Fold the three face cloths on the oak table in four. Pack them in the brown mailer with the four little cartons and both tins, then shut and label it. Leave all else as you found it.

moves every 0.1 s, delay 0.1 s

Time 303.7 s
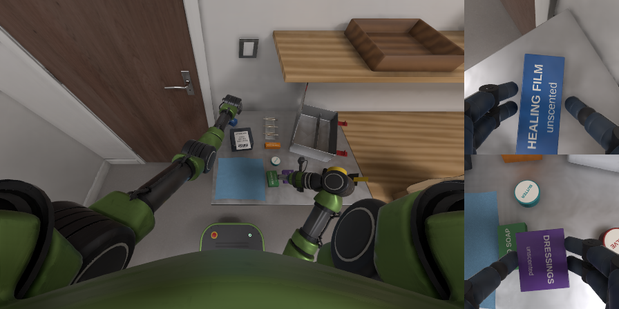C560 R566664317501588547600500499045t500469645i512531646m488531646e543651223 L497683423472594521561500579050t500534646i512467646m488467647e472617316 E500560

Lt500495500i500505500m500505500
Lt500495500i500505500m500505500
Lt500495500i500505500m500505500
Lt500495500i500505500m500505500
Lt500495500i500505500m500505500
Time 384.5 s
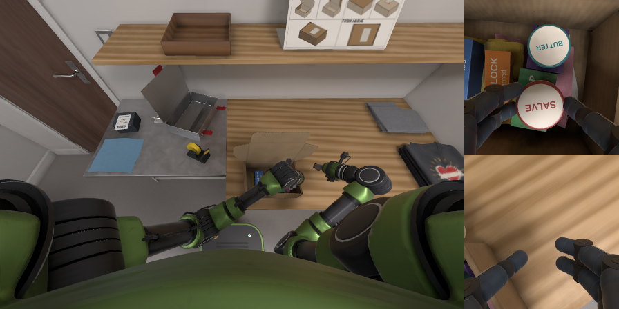C560 R607665323521591537587500450029t500476646i512523647m488523647e553655244 L564682318499597526600501500043t500530645i512472646m488468646e474649262 E500560

L499502499
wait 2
Lt500495499i500505499m500505499
Lt500501500i500501500m500501500
Lt500502500i500498500m500498500
Lt500502500i500497500m500497500
Lt500503500i500496500m500496500
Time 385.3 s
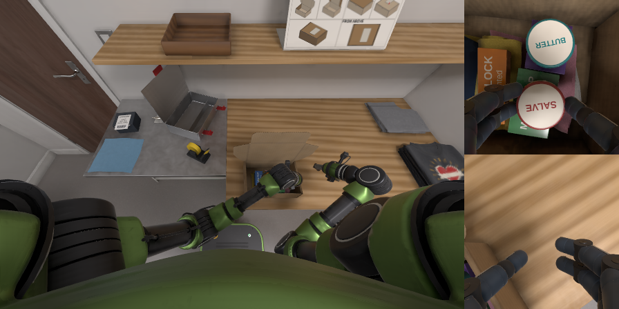C560 R608665323521591537587500450029t500476646i512523647m488523647e553655244 L564685318500597526600500500046t500532645i512471646m488468646e473649262 E500560

Lt500502500
hold
hold
L499497499t500502500i500498500m500497500
L500493499m500498500
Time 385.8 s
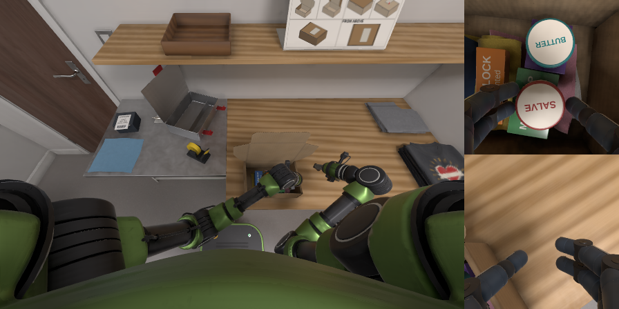C560 R608665323521591537587500450029t500476646i512523647m488523647e553655244 L564685318500597526600500500051t500534645i512468646m488465646e473649262 E500560

L501487499
L501480500i500498500
L498472499i500497500m500501500
L495464498t500501500
L494467497t500501501
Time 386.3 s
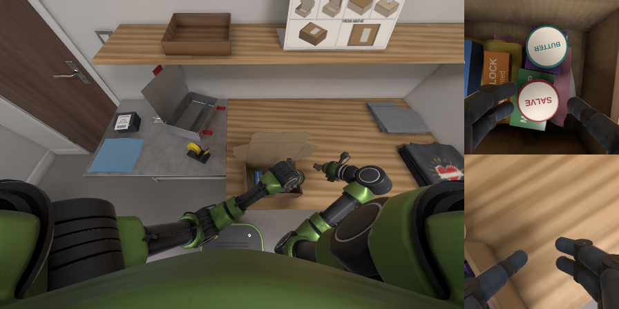C560 R608665323521591537587500450029t500476646i512523647m488523647e553655244 L564678318500597526600500500055t500536645i512465646m488463646e475649263 E500560

L496479498
hold
R499499499
L499499499
hold
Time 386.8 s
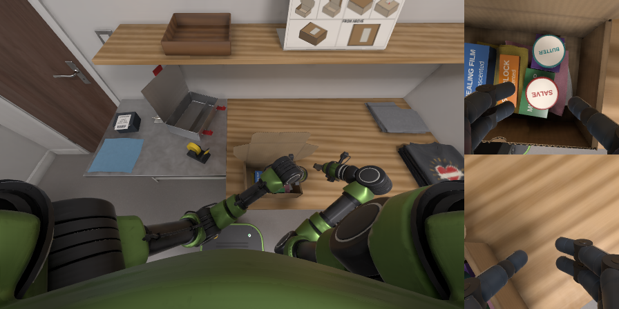C560 R608665323521591537587500450029t500476646i512523647m488523647e553655244 L563671318500597526600500500056t500537646i512464646m488464646e475648263 E500560

R499498499
R499497499
R499494499e500495500 Le499495500
R499491499e500491500 Le498492499
R499488499e500487500 L499500499e497488498
R499486499e500485500 Le496487498
R499483499e500483500 L499500499e496485498
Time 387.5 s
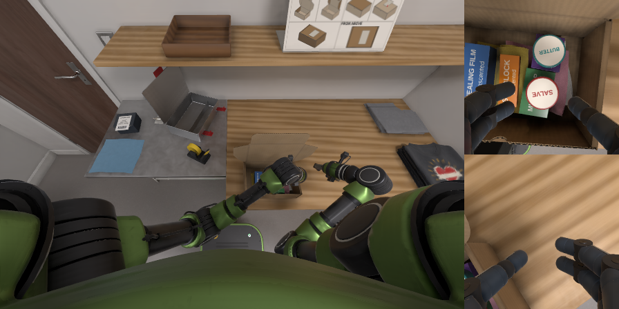C560 R608665323521591537587500450029t500476646i512523647m488523647e553654244 L563674318500597526600500500056t500537646i512464646m488464646e474648263 E500560

R499480499e500481500 Le495483498
R499478499e500478500 Le495480497
R499476499e500476500 Le495478497
R499474499e500475500 Le495477497
R499473499e500475500 L499500499e496476498
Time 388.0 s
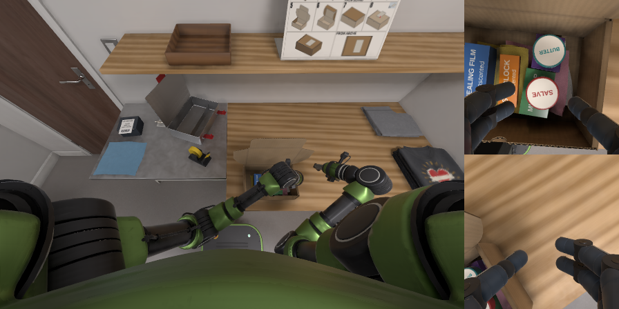C560 R608665323521591537587500450029t500476646i512523647m488523647e553654244 L563683318500597526600500500056t500537646i512464646m488464646e472649262 E500560

R499472499e501474501 Le496476498
R499472499e501474501 Le496475498
R499472499e501474501 Le497475498
R499472499e501474500 Le497475499
R499473499e500474500 Le498475499
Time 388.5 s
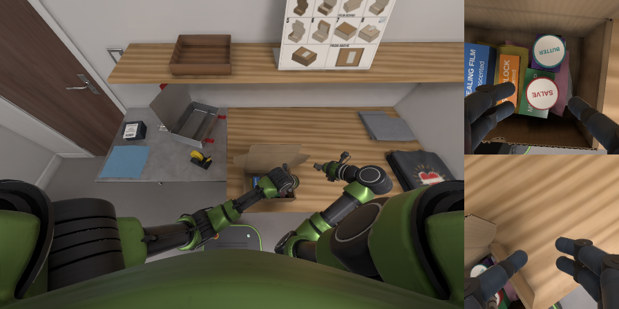C560 R608664323521591537587500450029t500476646i512523647m488523647e554655244 L563693318500597526600500500056t500537646i512464646m488464646e471650261 E500560

R499474499e500474500 L499499499e499475499
R499475499e499474499 Le499475500
R499477499e499475499 Le500475500
R499479499e499478499 Le500478500
R499481499e500481500 L499498499e501481500
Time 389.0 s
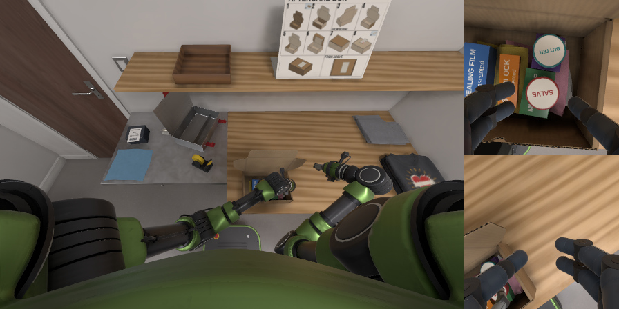C560 R608664323521591537587500450029t500476646i512523647m488523647e553655244 L563705318500597526600500500056t500537646i512464646m488464646e470650261 E500560

R499484499e500485500 Le501485501
R499486499e500488500 Le501487501
R499489499e500491500
R499492499e500494500
hold
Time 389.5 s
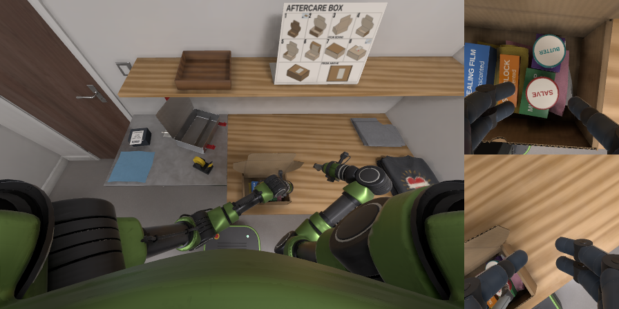C560 R608665323521591537587500450029t500476646i512523647m488523647e553655244 L563712318500597526600500500056t500537646i512464646m488464646e471650261 E500560

hold
hold
R499499503500502503500t500499500i500501500m500501500 L497497499503502499500t500499500
R499499509499503507500t500497500i500502500m500503500 L495495499507504499500t500497500i500503501m500503501
R499499514499504512500 L492493498511506498500t500496499i500502500m500502500
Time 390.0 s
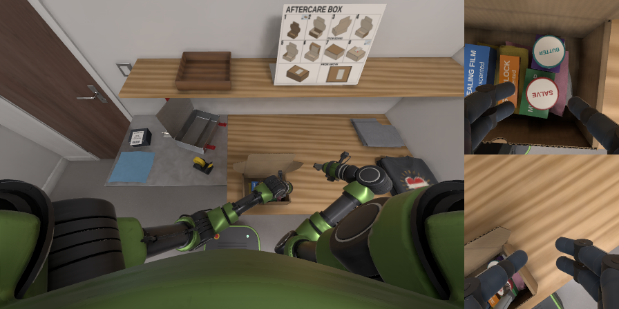C560 R608665324518591536586503449031t500475646i512524647m488523647e555655245 L563711318501596529600499498055t500536646i512464646m488464646e469651260 E500560

R498499518499505515500t500497500i500503500m500503500 L490492498514507497500t500497500i500503500m500503500
R497500519499506517500 L489491499516508497500t500497500
R496500518498507518500t500497500i500503500m500503500 L489491499517508497500t500494499i500505499m500505499
R495500517498507518500 L489490500517509497500t500499500i500501500m500501500
R494500516499507518500t500497500i500503500m500503500 L489490500517509497500t500496499i500503500m500503500
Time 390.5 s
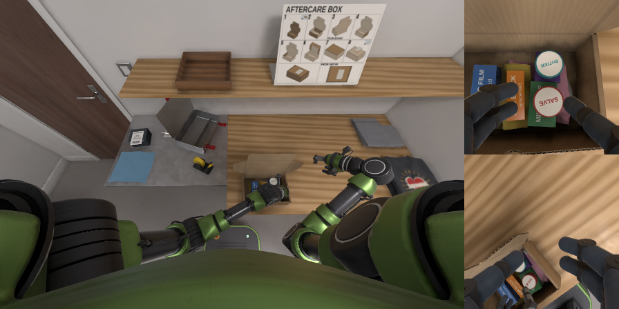C560 R606665331500594533579520442038t500472646i512527647m488527647e561655251 L559708318509588547599497487045t500531645i512468646m488468646e461653255 E500560

R493501515499507518500 L489490501516509497500t500499501i500502501m500502501
R492501513499506518500t500498500i500503500m500503500 L489491501516508496500t500498500i500501500m500501500
R490501511499506517500 L488490502516508496500t500495499i500504499m500504499
R489501510499506517500t500497500i500503500m500503500 L488491502517508497500t500496500i500505500m500505500
R488501509499507517500 L488490503517508497500
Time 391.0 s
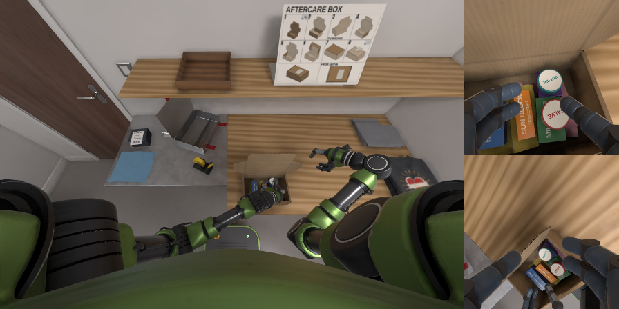C560 R603666338478592532564538434044t500469646i512530647m488530647e566654255 L555704319520573565596497474039t500527645i512471646m488471646e451655249 E500560

R487501508499507517500t500497500i500502500m500502500 L488490503517509497500t500497501i500504501m500503501
R485501506499506516500 L488489504516509496500i500504500m500504500
R481501505499505514500 L487489505516509495500t500497500i500502500m500502500
R468501504499503509500 L486488508516508494500i500503500m500503500
R456501503500502505500 L485487512515508493500t500498500
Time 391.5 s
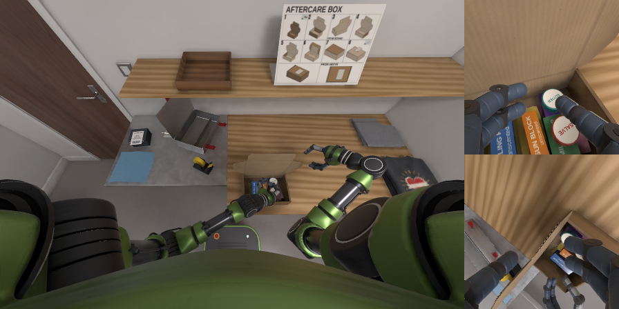C560 R596667342460585533547550428049t500466646i512532647m488532647e566654255 L550699322533554577592500460030t500523645i512476647m488476646e442655245 E500560

R448500501 L485487515515508492500t500494498i500505499m500504499
R446500500 L486487518515508492500t500497500i500505500m500505500
R446501499 L489490521515507493500t500497499i500502499m500502499
R447501498 L493492524514507493500t500501501i500500501m500500501
R455502497 L500496525511505494500t500499500i500501500m500501500
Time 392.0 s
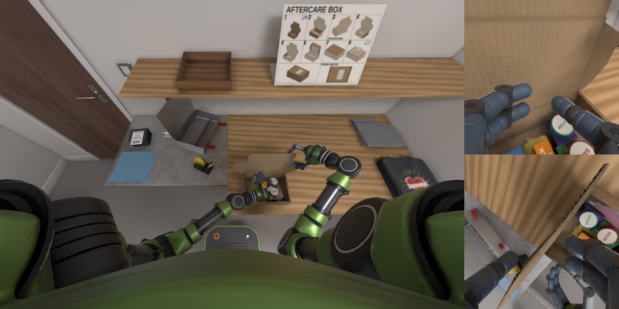C560 R572668343458584533545551427049t500466646i512532647m488532647e555655244 L546694331549531582586500449021t500519645i512481646m488480646e439654241 E500560

R464501497 L506500523t500496499i500504499m500504499
R477501497 L508502516t500501500i500501500m500501500
Lt500497499i500503499m500503499
Lt500502501i500499501m500500501
L500499499
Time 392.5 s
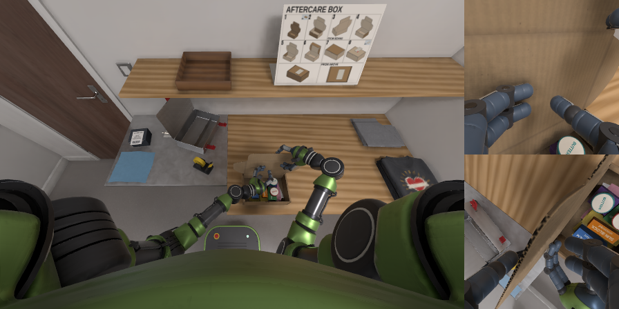C560 R562668342458584534545552427049t500466646i512532647m488532647e552655239 L548694337552524582585500447017t500517644i512483646m488483646e444655244 E500560

hold
hold
hold
R499498494
R499497488
R499497484
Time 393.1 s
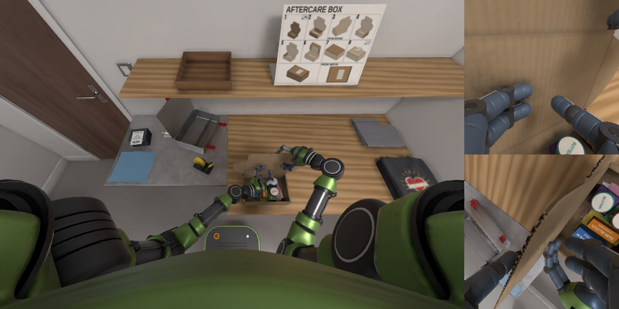C560 R562668341458584534545552427049t500466646i512532647m488532647e552654238 L548694337552525582585500447020t500519645i512482647m488482647e444655244 E500560

R499498483
R499500483
R499501483
R499503483t500502499 Li500497501
R499505483 Li500496501
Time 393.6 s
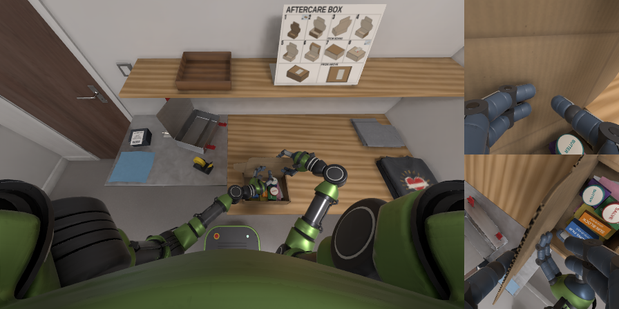C560 R562668334458584534545552427051t500464646i512532647m488532647e548654234 L548694337552525582585500447018t500519645i512485646m488482647e443655245 E500560

R500507484 Li500495501
R499508485 Li500494502
Rt500504500 Li500493502
R499503494 Li500492503
Rt500505500 Li500492503
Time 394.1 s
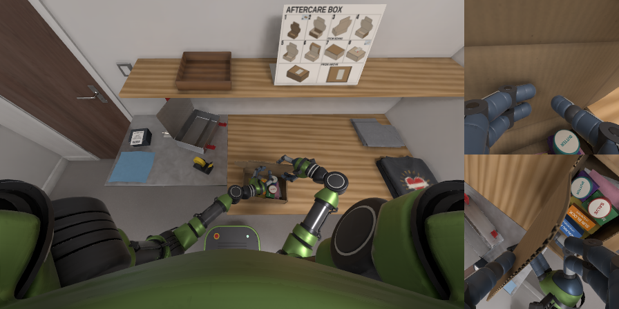C560 R562670329458584534545552427052t500463646i512532647m488532647e544653230 L548694337552525582585500447018t500519645i512485645m488482647e444655245 E500560

Li500491503
Rt500506499
Rt500507499 Li500490503
R499500500 Li500489503
R497497507t500507499
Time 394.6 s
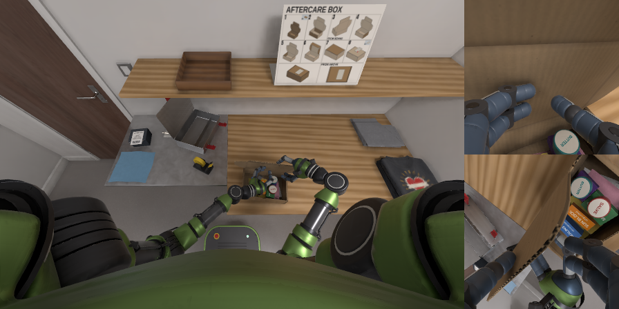C560 R562670329458584534545552427051t500464645i512532647m488532647e544653230 L548694337552525582585500447018t500519645i512485646m488482647e443655245 E500560

R494492514 Li500488503
R492489519t500506500
R492487521 L500498501
R495489524t500502500 L502491501i500494502
R499493526 L505484500i500498501
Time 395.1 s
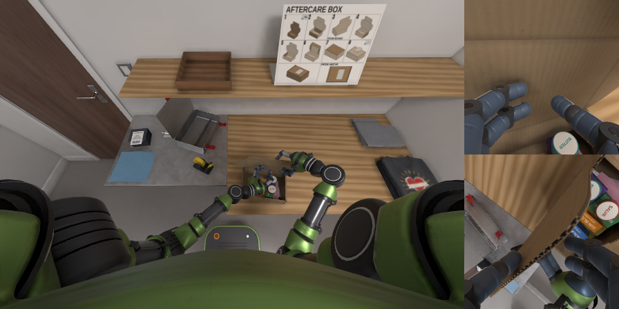C560 R560667335458584533545552427045t500470645i512532647m488532647e547654233 L548694337551524582585500447023t500519645i512475648m488482647e443655244 E500560

R502496527t500499500 L507478499i500506499
R503498526t500498500 L508477498i500508498
R502498518t500496500 L505482498i500507498
hold
Li500502499
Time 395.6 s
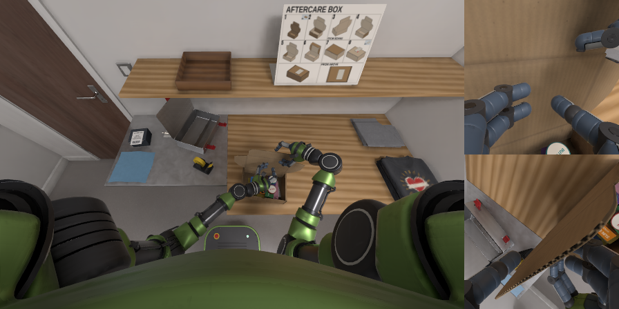C560 R561666346457584533545552427048t500468645i512532647m488532647e554655242 L550686337551525582585500447020t500519645i512481647m488482647e443655244 E500560

R499499499
Rt500499501
R499499498 L500499499501500499500
R496500493t500499500 L502500500505501497500
R492500487 L504500501509502495500
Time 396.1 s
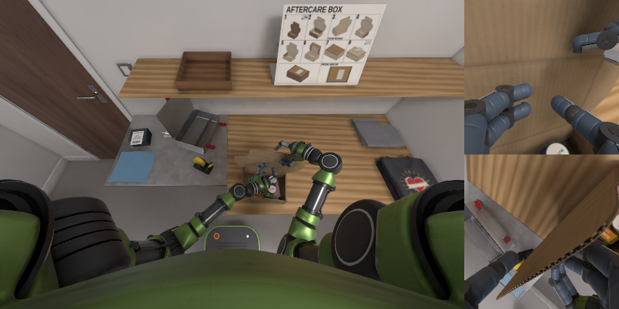C560 R561666346458584534545552427049t500466646i512532647m488532647e554655242 L551685337552524582585500447020t500519645i512482646m488482647e444655245 E500560

R492500482 L505500501512502493500
R493499479 L505499501513502492500
R496500479 L505499502513502491500
R497500481 L505498503512501492500
R497501483 L503498502509501494500
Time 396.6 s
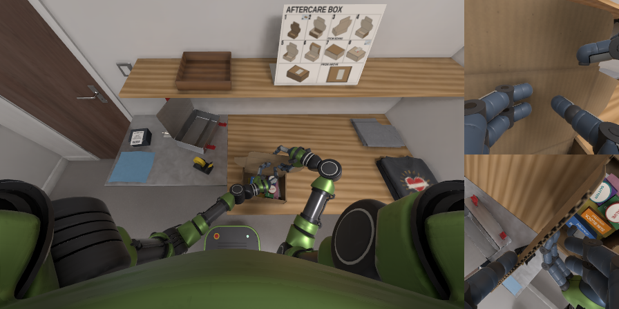C560 R558666339458584534545552427050t500465645i512532647m488532647e550654236 L553685338556503583583500444020t500519645i512482646m488482647e446655247 E500560

R497501484 L501498501505500497500
R497503483t500501500
R497504483 L499499499
R496506482t500503500 Li500497502
R496507483 Lm500499500
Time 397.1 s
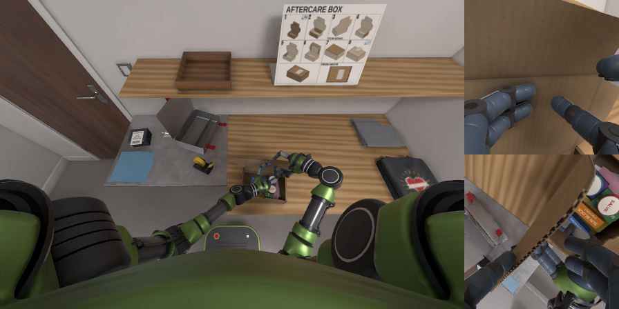C560 R557668332458584534545552427052t500463646i512532647m488532647e545653229 L554685338556496583583500444017t500519645i512485645m488483646e448655249 E500560

R496509484t500504500 Li500495503m500498500
R497511485t500505500 Li500494503
R497513486t500506500 Li500493503
R497514487 Li500492503
R498514489t500507500
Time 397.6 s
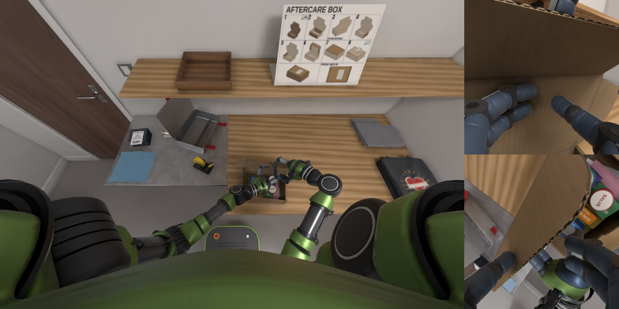C560 R556672326458584534545552427052t500464646i512532647m488532647e541651224 L554685338556496583583500444018t500519645i512485645m488482646e448655249 E500560

R498512492 Li500491503
R499508495t500507499 Li500490503
R499505497 Li500490504
Li500489504
R499502498t500507499 Li500489504
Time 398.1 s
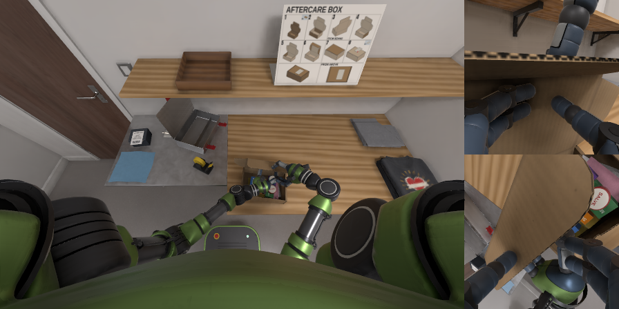C560 R556675325458584534545552428051t500465646i512532647m488532647e540650222 L554685338556496583583500444019t500519645i512485646m488482646e448655249 E500560

hold
Li500488503
Li500488503
Rt500507499 L499499501
R500501500499498499500t500507498 L495502500i500488503
R500500502499497499500 L489505498i500487503
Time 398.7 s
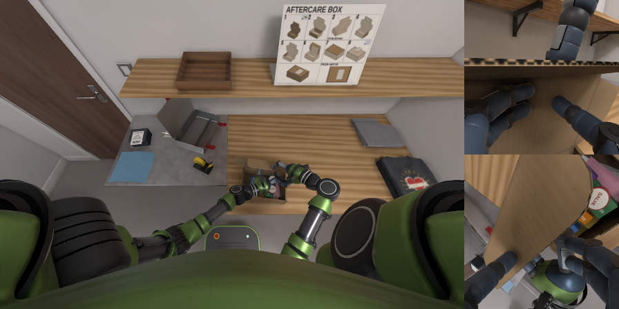C560 R556675324458584534545552428050t500466646i512532647m488532647e540650222 L553685338556496583583500444019t500519645i512483647m488482646e448655249 E500560

R501501502499496500500 L483510495
R501503500499496500500 L479512493
R501506499499496500500 L476514490i500494501
R501509499499496500500t500503500 L475514488i500498500
R501511499499496500500 L476513487i500502499
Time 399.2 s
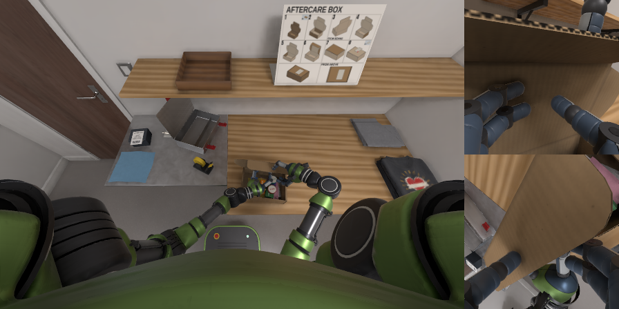C560 R557676325456584531549552430045t500470644i512532647m488532647e542651225 L545690335556496583583500444025t500519645i512472649m488482646e443655244 E500560

R501513499499496500500t500500501 L476513487i500508498
R501513500499496500500 L476512486i500509498
R500514501499495500500t500499501 L476512485
R501515503499495499500 L480510487
R501516504499496499500t500500501 L485507490
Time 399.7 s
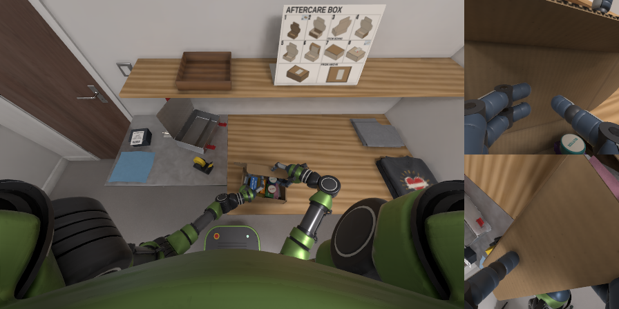C560 R557680325453584528553552433049t500467645i512533647m488532647e543652228 L535695330556496583583500444021t500519645i512481647m488482646e439654240 E500560

R500513504498497499500 L491504494
R500509503 L496502498
Ri500499499
hold
Rt500503500
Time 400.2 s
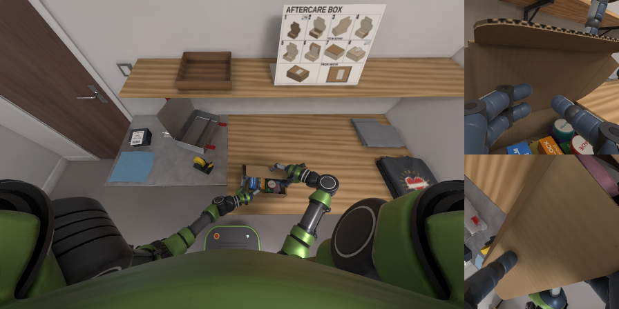C560 R557683326453584526555551434050t500465646i512533646m488532647e544653229 L532697328556496583583500444020t500519645i512481647m488482646e437654237 E500560

hold
hold
hold
R500498503
R499493505
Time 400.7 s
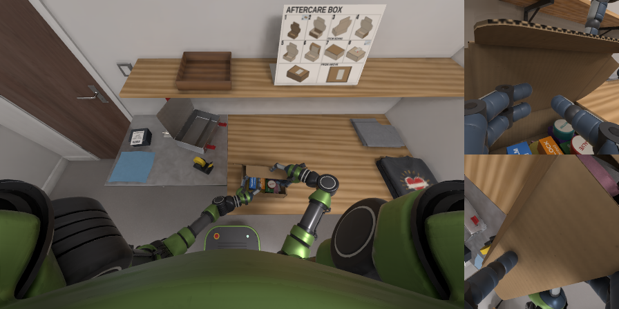C560 R557683326453584526555551434050t500466646i512533646m488532647e544653229 L533697328556496583583500444020t500519645i512481647m488482646e437654237 E500560

R499487507i500500501
R499482508
R500479507
R500477506
R500476504
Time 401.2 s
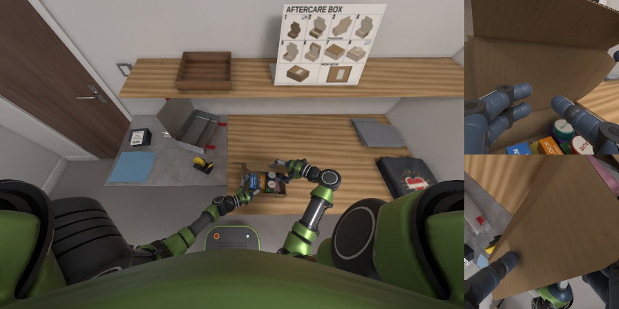C560 R557676328453585525555550434048t500467646i512533647m488532647e546653231 L532697328556496583583500444020t500519645i512481647m488482646e437654237 E500560

R500476503
R500479502t500500501
R500484502t500499500
R500491500
R500496500t500499499
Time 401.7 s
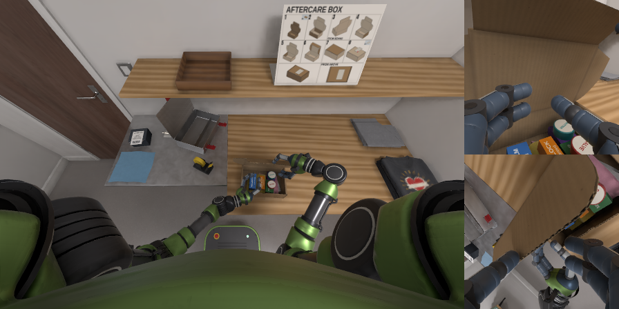C560 R557667330453585525556550434049t500467646i512533647m488532647e549654235 L532697328556496583583500444020t500519645i512481647m488482646e437654237 E500560

hold
hold
hold
R499499502500503503500
R498499505499506505500t500501500m500500499
R496499509497510509500
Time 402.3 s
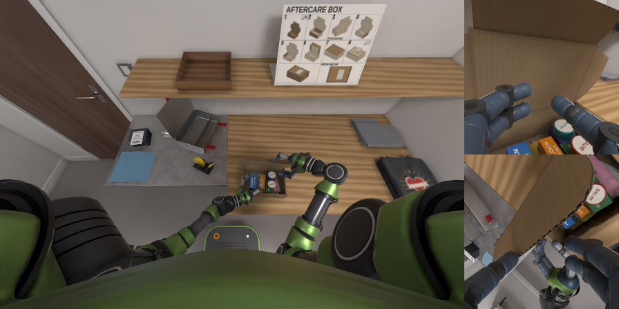C560 R557667331453584526555551433049t500466645i512533647m488532647e549654235 L532697328556496583583500444020t500519645i512481647m488482646e437654237 E500560

R495499512496512511500i500499499m500499499
R496498514496514513500t500503499i500496499m500496499
R497498515496515513500t500501500i500498499m500499500
R498498515496515513500t500503500i500498500m500498500
R498498515496515513500t500501501m500500501
